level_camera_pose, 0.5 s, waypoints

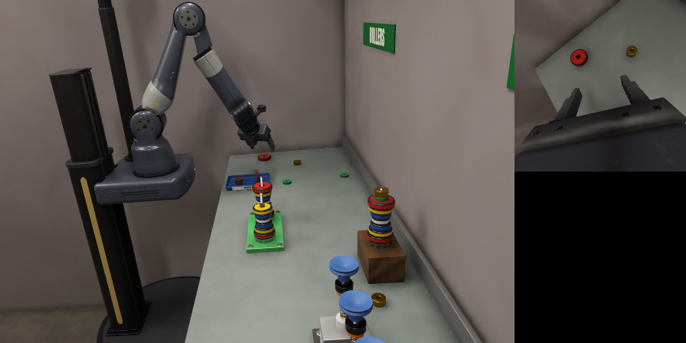R -21 473 1497, 26 76 59, 91 0 -41, 75. Base. Camera 580, -3 36 93, 100 9 0
R495618624526576559591500459075 B500500500

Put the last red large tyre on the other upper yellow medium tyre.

R495627663510576564599500484075
